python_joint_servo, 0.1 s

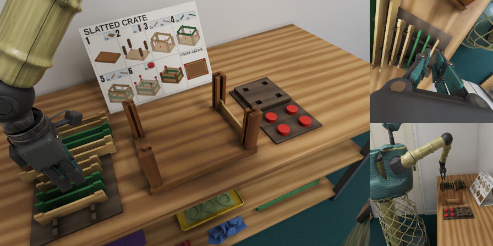R joints 112 -6 51 98 113 49 2, 608 228 939, 0 -1 -100, -100 10 0, 16. Torso joints 754. Base. Camera 213 162 1361, 60 -37 -71, -60 -79 -9
arm.servo_j([1.958, -0.102, 0.892, 1.703, 1.969, 0.861, 0.043])
arm.gripper.move(0.016)
torso.move(0.754)
base.move(0.000, 0.000, 0.000)

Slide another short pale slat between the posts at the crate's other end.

arm.servo_j([1.914, -0.156, 0.853, 1.652, 1.953, 0.823, 0.164])
torso.move(0.755)
